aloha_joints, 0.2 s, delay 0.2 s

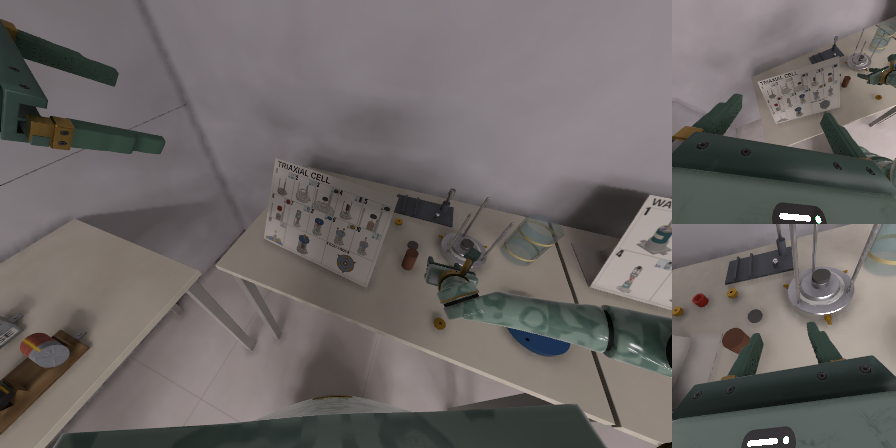R joints 37 56 -81 110 11 -85 -51, 454 -334 948, 77 -31 -56, -36 -93 2, 62. L joints 79 71 -32 134 -117 93 -25, 397 231 1411, 69 -45 -57, -71 -59 -39, 110. Torso joints 475. Base. Camera 108 -3 1511, 68 -3 -73, -4 -100 0
[1.376, 1.232, -0.550, 2.330, -2.038, 1.622, -0.444, 1.00, 0.640, 0.979, -1.409, 1.925, 0.197, -1.486, -0.884, 0.57, 0.475, 0.000, 0.000, 0.000]

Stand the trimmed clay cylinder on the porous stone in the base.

[1.374, 1.232, -0.550, 2.332, -2.039, 1.621, -0.442, 1.00, 0.602, 0.771, -1.367, 1.952, 0.271, -1.752, -0.869, 0.57, 0.475, 0.000, 0.000, 0.000]
